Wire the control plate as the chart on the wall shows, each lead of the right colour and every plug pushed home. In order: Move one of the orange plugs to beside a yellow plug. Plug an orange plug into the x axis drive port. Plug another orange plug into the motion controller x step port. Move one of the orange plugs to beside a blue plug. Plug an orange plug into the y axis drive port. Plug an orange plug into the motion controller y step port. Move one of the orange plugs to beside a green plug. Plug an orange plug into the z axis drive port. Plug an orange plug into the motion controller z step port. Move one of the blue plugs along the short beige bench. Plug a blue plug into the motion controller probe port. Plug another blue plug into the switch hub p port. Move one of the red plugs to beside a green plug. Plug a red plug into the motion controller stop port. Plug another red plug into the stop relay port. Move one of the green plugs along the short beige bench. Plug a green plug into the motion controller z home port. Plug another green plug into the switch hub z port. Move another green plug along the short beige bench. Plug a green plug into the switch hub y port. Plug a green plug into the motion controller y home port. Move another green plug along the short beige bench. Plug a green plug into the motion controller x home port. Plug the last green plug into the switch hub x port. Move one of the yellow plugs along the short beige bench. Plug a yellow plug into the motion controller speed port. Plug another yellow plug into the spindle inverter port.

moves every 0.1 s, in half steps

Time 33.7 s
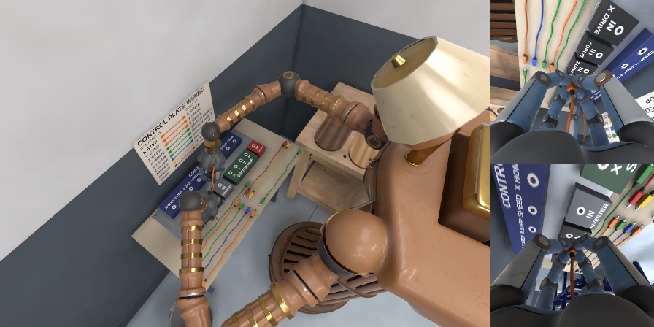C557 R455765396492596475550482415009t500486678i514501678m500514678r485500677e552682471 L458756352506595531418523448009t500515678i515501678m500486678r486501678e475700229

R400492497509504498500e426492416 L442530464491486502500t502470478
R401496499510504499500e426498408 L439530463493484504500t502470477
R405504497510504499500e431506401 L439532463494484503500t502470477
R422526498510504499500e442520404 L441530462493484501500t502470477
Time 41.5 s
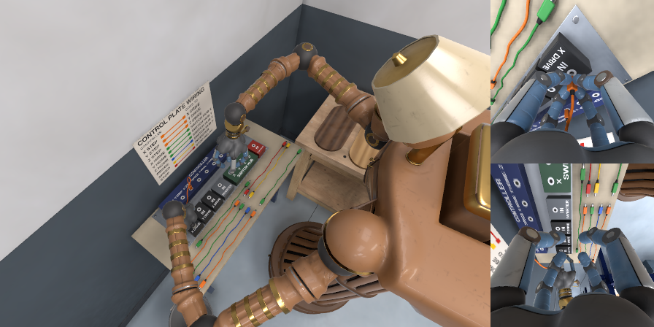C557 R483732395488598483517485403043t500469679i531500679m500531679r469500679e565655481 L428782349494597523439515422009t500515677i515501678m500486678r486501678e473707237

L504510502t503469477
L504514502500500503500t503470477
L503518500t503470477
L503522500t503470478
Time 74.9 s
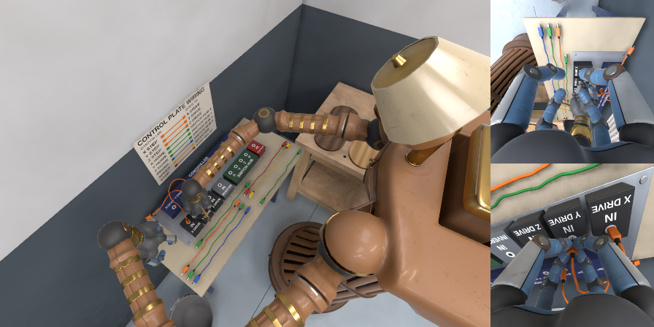C557 R440784366490598514402488514009t500486678i515500678m501515678r486500677e524690425 L420732308512598517402515485044t500531679i531500679m500468679r468500679e480673217

R504518502
R504522502
R504524502
R504524502
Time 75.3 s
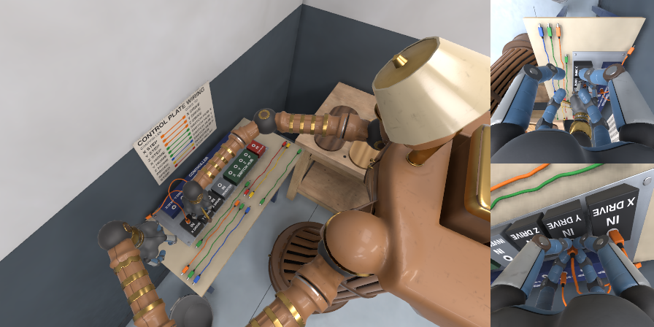C557 R440786366489598514402487514009t500486677i515500677m501515678r486501677e524691424 L420732308512598517402514485044t500531679i531500679m500468679r468500679e480674217

hold
R504510502
R504502502
R504500502
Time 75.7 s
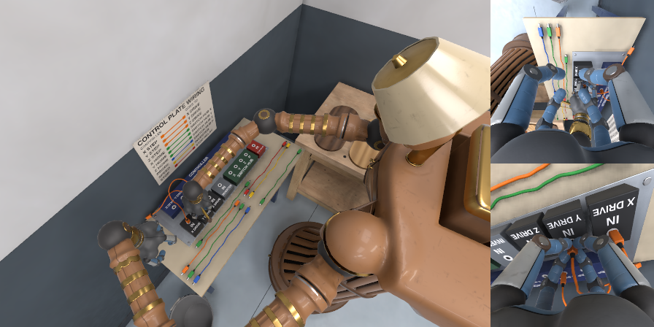C557 R440786366490598514402488514009t500486677i515500678m501515678r486500677e524691424 L420732308512598517402515485044t500531679i531500679m500468679r468500679e480674218

hold
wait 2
Rt500522485i467500476m499466476r532500477
Rt500508495i488500493m500487493r512500493
Rt500499500i501500500m500501500r499500500
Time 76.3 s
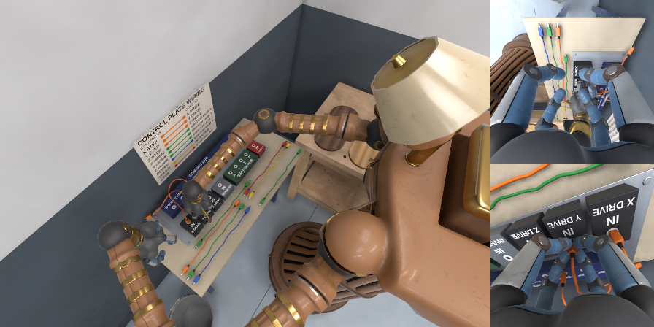C557 R440786366489598514402487514010t500486678i515500678m501515678r486500677e524691424 L420732308512598517402515485044t500531679i531500679m500468679r468500679e480674217

Rt500499500i501500500
Rt500499500i501500500m500501500r499500500
Rt500498499i502500499m500501499r499500499
Rt500494500i505500500m500506500r495500500
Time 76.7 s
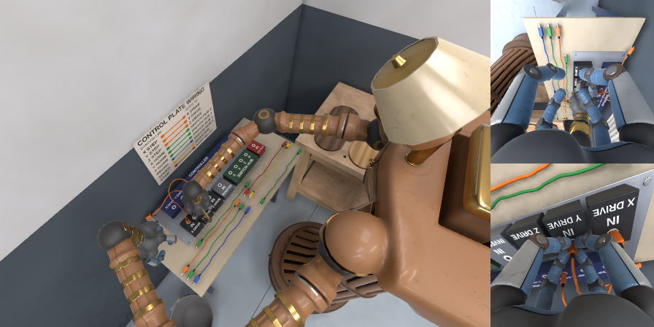C557 R440786366490598514402488514016t500483677i518500678m501518678r483501677e524691424 L420732308512598517402515485044t500531679i531500679m500468679r468500679e480674217

Rt500486500i513500500m500513499r486500500
Rt500487501i514500501m499515500r485499501
Ri510500501m499510501r490499501
Rt500496501i504500501m499504501
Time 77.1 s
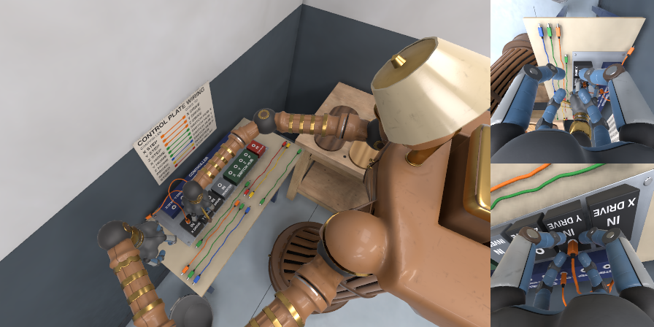C557 R440786366490598514402488514043t500470678i531500679m500532679r469500678e524692424 L420732308512598517402515485044t500531679i531500679m500468679r468500679e480674217

Rr499500501
R503496500t500498501 L503500500
R503484500 L506514492499500501500e500502500
R503466500 L508530482496500504500e507504490
R504440499t500501500 L513554467490500507500
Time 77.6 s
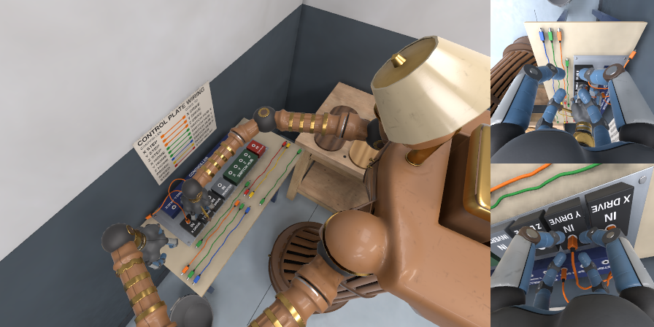C557 R440783366490598514402488514044t500468679i531500679m500532679r469500679e524689425 L420735306511598515402513485044t500531679i531500679m500468679r468500679e481674216

R509422492e497460503 L515576454487500509500
R518410481e493456495 L513586452487500509500
R527412467e493460490 L513588455488500508500
R534418458e492460486 L513592464491500508500
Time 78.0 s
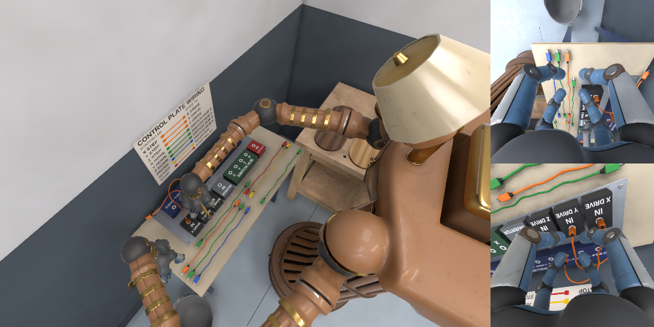C557 R444762360489598514402487514043t500469679i531500679m500531679r469500679e523680427 L423757294504600505401505484043t500531679i531500679m500468679r468500679e486680211

R542422451e492458486 L511594471491500508500
R549424453501496499500e496460487 L508592479493500507500
R558430463503488500500e500462500 L505588485496500504500
R571462497506472503500e514472536 L507588490497500503500
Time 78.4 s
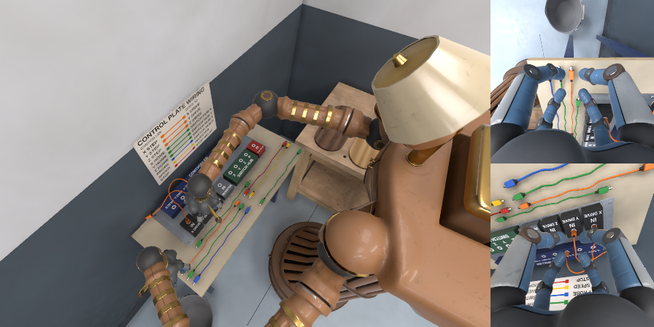C557 R454748352488598515401486510043t500469679i531500679m500531679r469500679e523670427 L423776290501600501401501484043t500531679i531500679m500468679r468500679e488689209

R581494532507456507500e527482568 L506580497
R583518555507450507500e537496585 L504558502499500501500
R579522563507448507500 L501530501
R578526564507448510500 L503514500
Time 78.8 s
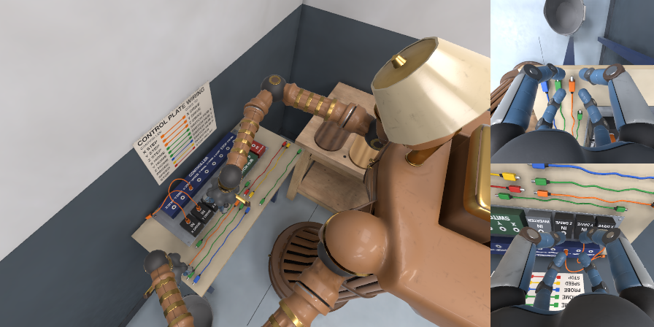C557 R470750361475596514406480473043t500469679i531500679m500531679r469500679e532667446 L424789289501600500401501484043t500531679i531500679m500468679r468500679e489697211

R578526561507448510500e560500595 L503502500
R577526560504448510500e567496591
R575528561502448511500e578502594
R577528563502448511500e591506599
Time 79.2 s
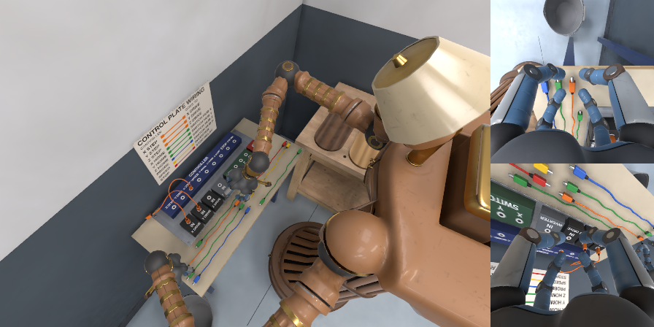C557 R488756376461592503431472433043t500469679i531500679m500531679r469500679e548666467 L424790289500600500401500484043t500531679i531500679m500468679r468500679e489697211

R577528563500450511500e603506598
R575532564498450510500e615506593
R571540560498452510500e618510584
R562554549497460508500e602524561 L503498500
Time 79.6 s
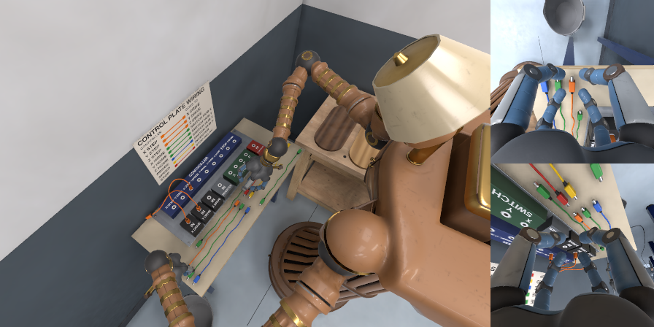C557 R504764389455588486462467413043t500469679i531500679m500531679r469500679e572668487 L424790289500600500401500484043t500531679i531500679m500468679r468500679e489697211

R548568537495468507500e582532545
R531578525496480504500e551546526 Le497504506
R518574516499490501500
R511558506500494500500
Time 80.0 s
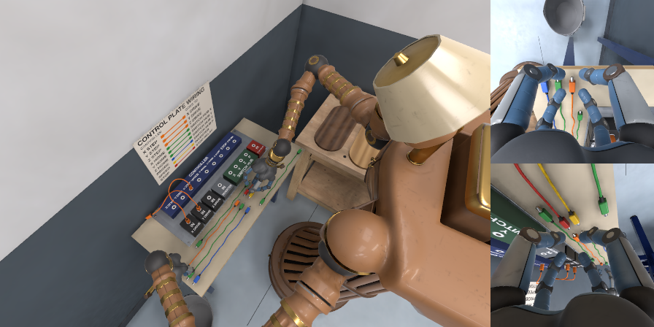C557 R509781393455587478476465410043t500469679i531500679m500531679r469500679e585678494 L424790289500600500401500484043t500531679i531500679m500468679r468500679e489698211

R506534503
R504514502
hold
R503498500
hold
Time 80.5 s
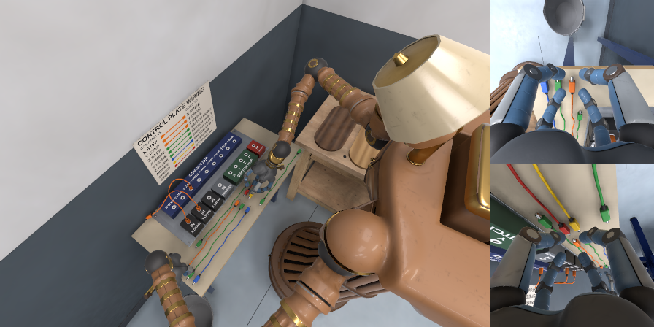C557 R510784393455587478477465409043t500469679i531500679m500531679r469500679e586682494 L424790289500600500401500484043t500531679i531500679m500468679r468500679e489698211

hold
hold
R501500501
R500500503
hold
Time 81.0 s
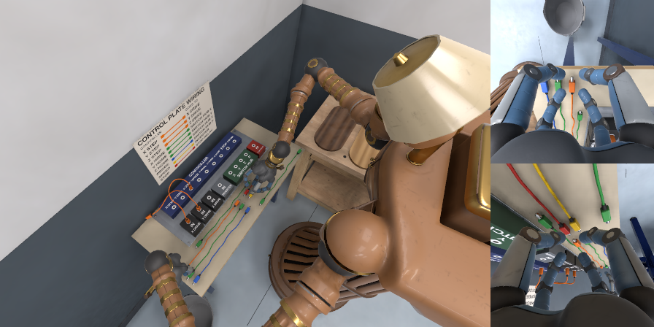C557 R509784394455587478476465409043t500469679i531500679m500531679r469500679e586682494 L424790289500600500401500484043t500531679i531500679m500468679r468500679e489698211

hold
hold
L511500515
L517506528
L521514535
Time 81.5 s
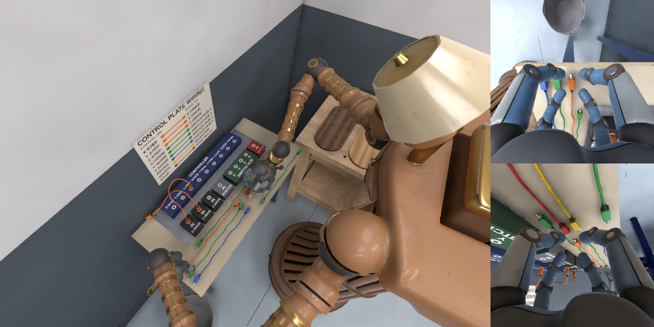C557 R509784394455587478476465409043t500469679i531500679m500531679r469500679e586682494 L425791292500600500401500484043t500531679i531500679m500468679r468500679e488699212

L521522535
L516528523e488512516
L508532509e492514512
L503524500
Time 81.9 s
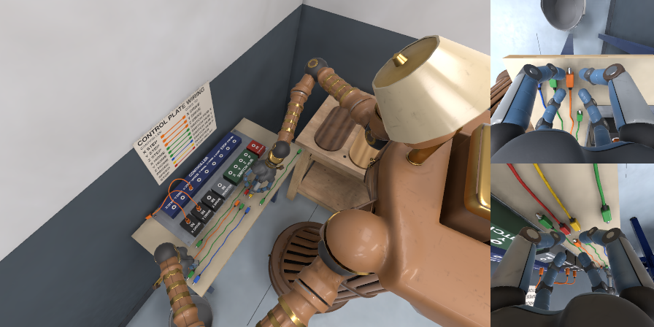C557 R509784394455587478476465409043t500469679i531500679m500531679r469500679e586682494 L428797297500600500401500484043t500531679i531500679m500468679r468500679e487702214

L503514500
L503504500
hold
hold
Lt500494500i495500500m500506500r505500500
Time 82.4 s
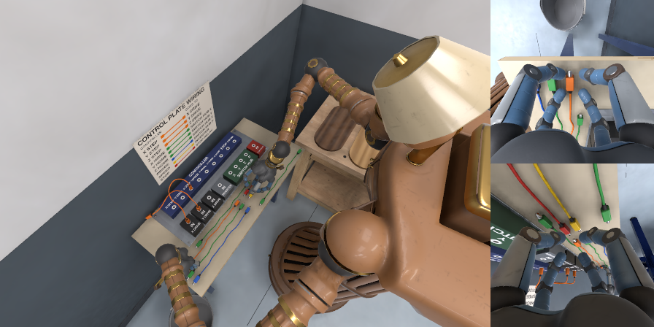C557 R509784394455587478476465409043t500469679i531500679m500531679r469500679e586682494 L428799297500600500401500484043t500531679i531500679m500468679r468500679e487703215

hold
Lt500494500m500506500r505500500
Lt500494500i495500500m500506500r505500500
Lt500494500i495500500m500506500r505500500
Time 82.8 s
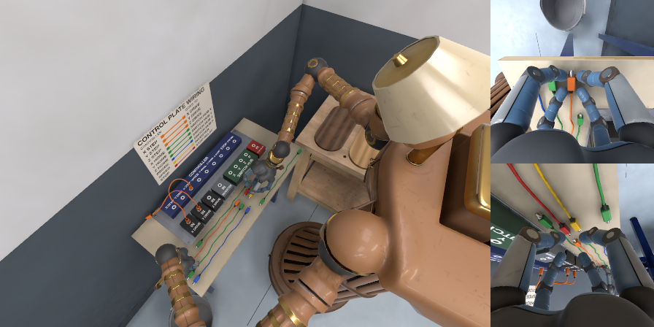C557 R509784394455587478476465409043t500469679i531500679m500531679r469500679e586682494 L428799297500600500401500484030t500524679i526500679m500474680r474500679e487703215

Lt500494499i495500500m500506499r505500500
Lt500499499i500500499m500502499r506500500
Lt500497499i498501499m500503499r502500499
L503494500t500485492i480501489m500521488r519500489
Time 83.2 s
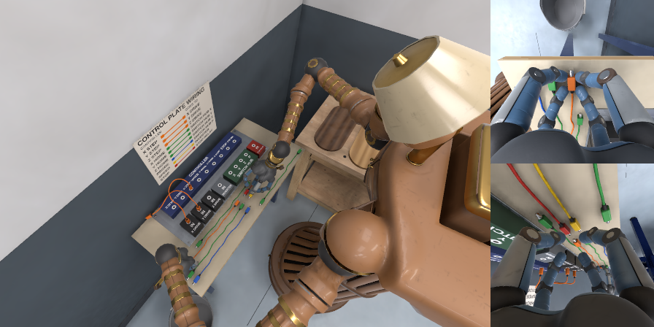C557 R509784394455587478476465409043t500469679i531500679m500531679r469500679e586682494 L428799297500600500401500484026t500522680i525499679m501477680r478500680e487703215

L504480502t500473484i463501477m499537476r534500477
L505458506t500468477i456501466m499545465r542499467
L511436512t500471479i462507471m495539470r536494472
L518418519i465511473m494537471r533490474
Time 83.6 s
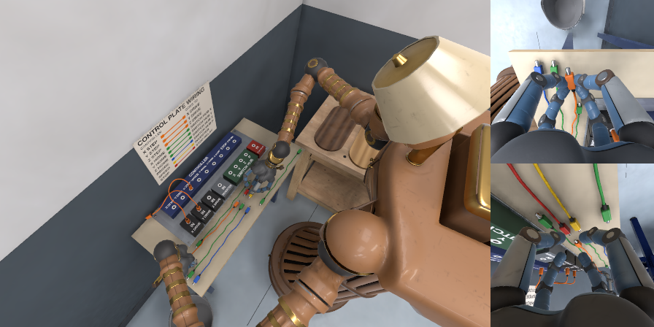C557 R509784394455587478476465409043t500469679i531500679m500531679r469500679e586682494 L430789299500600500401500484012t500515677i516492675m504484676r486507675e487699214

L524410527i465513473r533488474e484454504
L530406532i465514473m494537471e483448505
L532404535i465515473r533487474
L535406538
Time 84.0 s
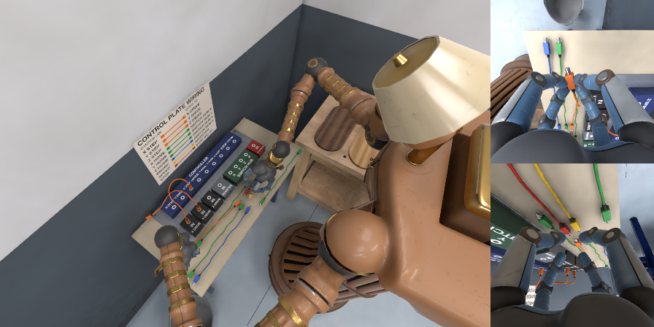C557 R509784394455587478476465409043t500469679i531500679m500531679r469500679e586682494 L436768306499600500401499484012t500516677i516492675m504484676r486506675e484688213

L538408541i465517473m493537471r533485474
L538412544499500499500
L540416547t501472480i465519473m492537471r533484474e473454527
L544418551t501472480i465520473r533483474e472452531
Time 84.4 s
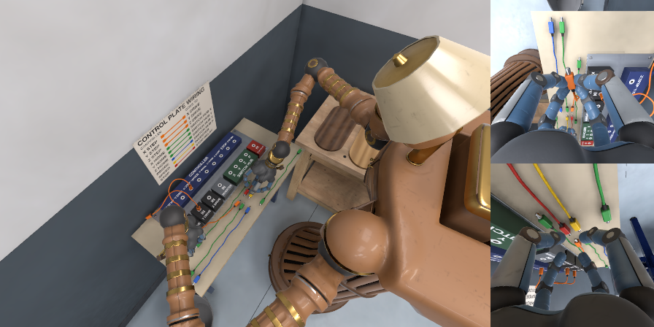C557 R509784394455587478476465409043t500469679i531500679m500531679r469500679e586682494 L444749316499600500401499484012t500516677i516493675m504484676r486506675e480679217

L549420553e472460534
L550426557t501472480i465522472m491537471r533481473e470464541
L553430560e468464545
L555436563t501472480i465524472m490537471r533480473e468464548
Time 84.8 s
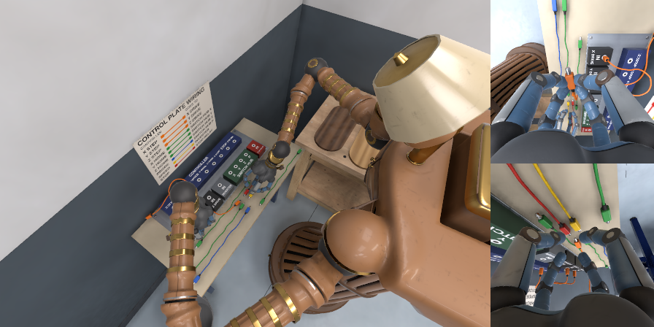C557 R509784394455587478476465409043t500469679i531500679m500531679r469500679e586682494 L455733328499600500401499484012t500516677i516493675m504484676r486506675e475669225

L555438563e468462557
L558442566t501472480i465526472r533478473e468464559
L559448568t501472480i465527471m489537471r533478472e467470568
L559452568t501472480r533477472e470466571
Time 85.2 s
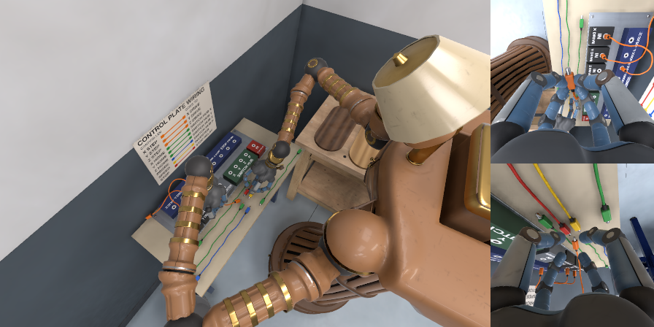C557 R509784394455587478476465409043t500469679i531500679m500531679r469500679e586682494 L467721343499600499401499484012t500516677i517493675m504484676r485505675e468661238

L559456568t501472480r533477472
L553460560t502472480r533476472
L545466549t502472479m488537470r533475471
L535474536t502472479
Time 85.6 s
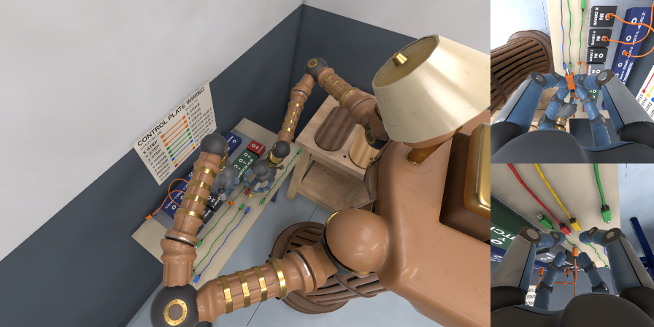C557 R509784394455587478476465409043t500469679i531500679m500531679r469500679e586682494 L477714354499600499401499484012t500515677i517493675m504484676r485505675e463654252

L523484522t502472479m487538470e493488531
L512492510t502472479e498490515
L506496503t502472479e498498507
Lt502472479m486538470e498504504
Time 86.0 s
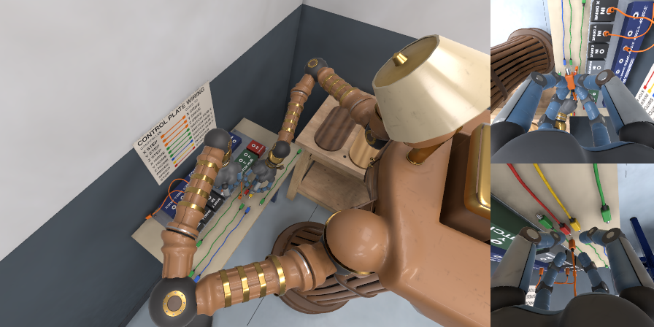C557 R509784394455587478476465409043t500469679i531500679m500531679r469500679e586682494 L480712358500600499401500484012t500515677i516493675m504484676r485505675e462651256

Lt502472479r534475471
Lt502472479
Lt502472479
Lt502472479m485538470
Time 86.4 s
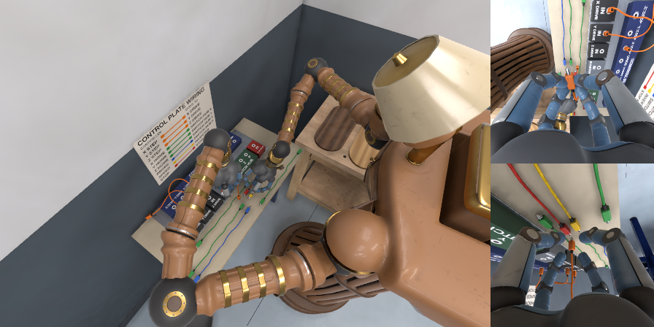C557 R509784394455587478476465409043t500469679i531500679m500531679r469500679e586682494 L480712358500600500401500484012t500515677i516493675m504484676r485505675e462651256

Lt502472479
Lt502472479
Lt503471479m484538469
Lt503471479
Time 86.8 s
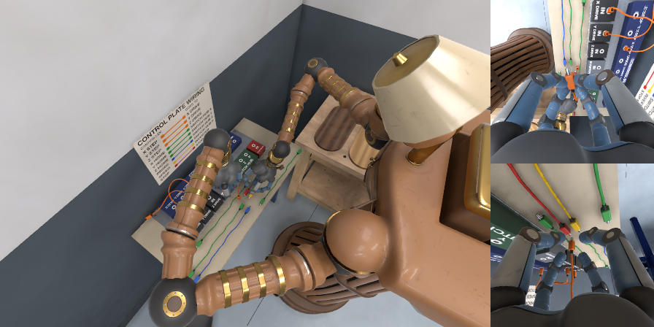C557 R509784394455587478476465409043t500469679i531500679m500531679r469500679e586682494 L480712358500600500401500484012t500515677i516493675m504484676r485505675e462651256

Lt503471479
Lt503471479
Lt503471479m483538469
Lt503471479
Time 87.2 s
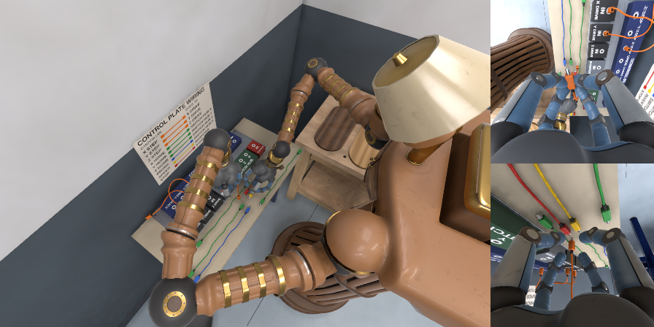C557 R509784394455587478476465409043t500469679i531500679m500531679r469500679e586682494 L480712358500600500401500484012t500515677i516493675m503484676r485505675e462651256

Lt503471478
Lt503471479
Lt503471479m482538469
Lt503471479
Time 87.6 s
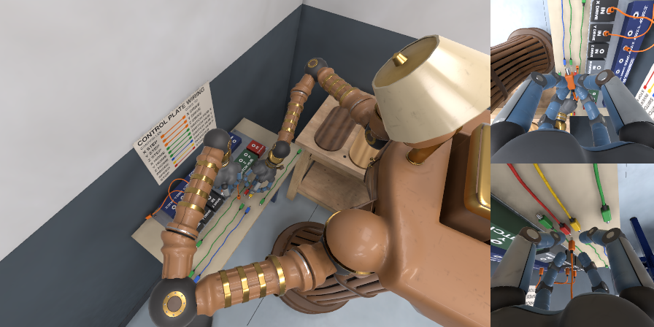C557 R509784394455587478476465409043t500469679i531500679m500531679r469500679e586682494 L480712358500600500401500484012t500515677i516493675m503484676r485505675e462651256

Lt503471479
Lt503471479
Lt503471479i466528472
Lt503471478m481538469
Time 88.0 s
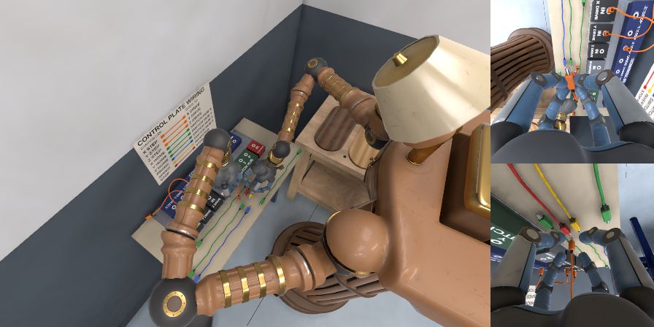C557 R509784394455587478476465409043t500469679i531500679m500531679r469500679e586682494 L480712358500600500401500484012t500515677i516493675m503484676r485505675e462651256

Lt503471478
R501500499 Lt504471478m481538468
R488506490500504500500 Lt504471478
R471516480500510500500 Lt504471478
R454526474500512500500 Lt504471478m480538468
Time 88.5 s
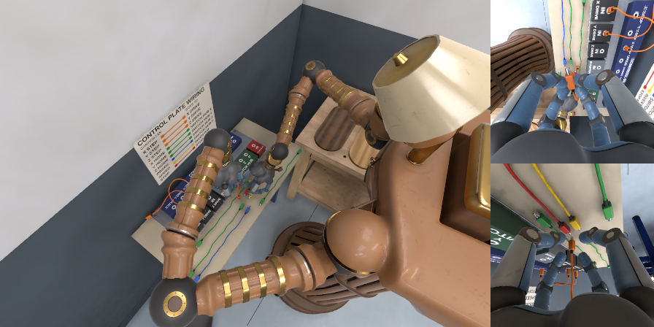C557 R507785392455587479474465410043t500469679i531500679m500531679r469500679e582686492 L480712358500600500401500484012t500515677i516492675m503484676r485505675e462652256

R448530469499512501500 Lt504471478
R450528472499510501500 Lt504471478
R457524477501506501500e459530470 Lt504471478
R470518485501504501500e468516477 Lt504471478m480538468
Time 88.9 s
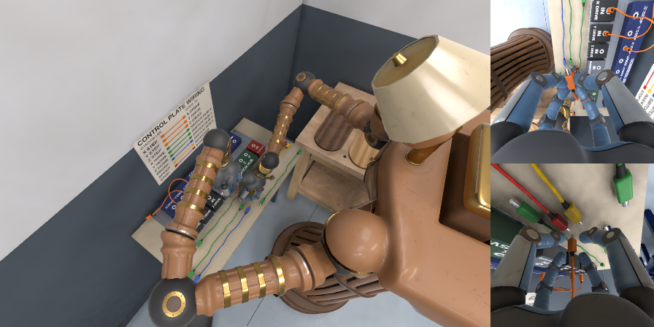C557 R494793386453587482467464413043t500469679i531500679m500531679r469500679e572695485 L480712358500600500401500484012t500515677i516492675m503484676r485505675e462651256

R482512492 Lt504471478m479538468
R492506497 Lt504471478
Lt504471478
Lt504471478
